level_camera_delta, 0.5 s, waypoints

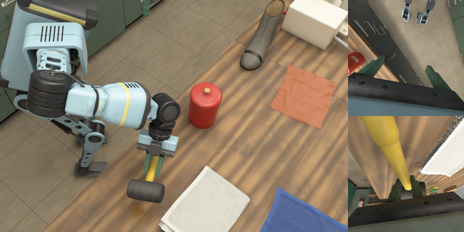R -24 977 464, -15 83 -53, 97 3 -23, 23. L -68 810 1042, 0 100 0, -12 0 99, 110. Camera 1087, 4 83 56, 100 -4 0

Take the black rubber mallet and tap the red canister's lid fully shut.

R523438532501448460477 L500500501500500500500
